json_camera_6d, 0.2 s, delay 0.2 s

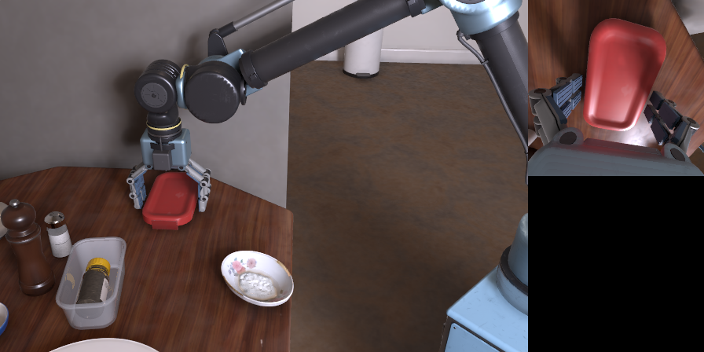R -186 54 1096, -1 85 53, 100 4 -5, 116. Camera 645, 0 -85 -53
{"arm": {"position": [-0.186, 0.054, 1.096], "rotation": [0.064, -0.533, 0.844, 0.998, 0.041, -0.050], "gripper": 0.116}}

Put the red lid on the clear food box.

{"arm": {"position": [-0.185, 0.053, 1.097], "rotation": [0.064, -0.533, 0.843, 0.998, 0.041, -0.050], "gripper": 0.092}}
